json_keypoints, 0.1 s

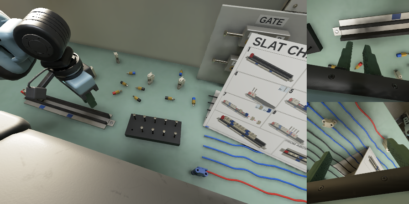R 337 -574 156, 1 1 -100, -86 51 0, 110. L 364 286 98, 0 0 -100, 34 94 1, 22. Base. Head 17 54. Camera 189 22 436, 56 17 -81, 30 -95 0
{"right": {"points": [336.5, -575.1, 276.5, 393.2, -607.5, 156.6, 281.5, -541.0, 156.3]}, "left": {"points": [363.2, 285.6, 218.4, 370.8, 305.8, 98.5, 356.4, 266.3, 98.3]}, "base": [0.0, 0.0, 0.000], "head": [0.302, 0.949]}

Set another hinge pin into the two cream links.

{"right": {"points": [336.4, -575.4, 276.3, 393.3, -607.5, 156.5, 281.5, -541.1, 156.2]}, "left": {"points": [361.1, 229.5, 216.3, 368.7, 249.8, 96.4, 354.4, 210.3, 96.1]}, "head": [0.301, 0.947]}
